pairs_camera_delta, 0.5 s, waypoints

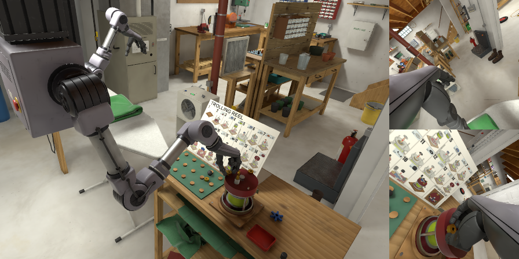R 136 165 1008, 13 96 25, 88 -23 42, 21, tips 16 29 124, 22 65 125, 5 64 124, -12 42 59, -27 39 53. L -336 -439 1459, -7 86 51, -73 30 -61, 96, tips 15 12 123, 26 -105 124, 5 -106 125, -16 -106 122, -40 -102 103. Base. Camera 805, 7 -86 -51

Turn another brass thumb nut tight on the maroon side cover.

R: position x=-2 y=+1 z=-2 rotation rx=+4.7 ry=-53.1 rz=-31.0 grip=+1 thumb thumb_x=-1 thumb_y=-1 thumb_z=+0 index index_x=+0 index_y=+0 index_z=+0 middle middle_x=+0 middle_y=+1 middle_z=+1 ring ring_x=+0 ring_y=-2 ring_z=+7 little little_x=+0 little_y=-2 little_z=+7 | L: position x=+0 y=+1 z=+0 thumb thumb_x=+0 thumb_y=+0 thumb_z=+0 | base forward=+0 left=+0 turn_left=+0.0
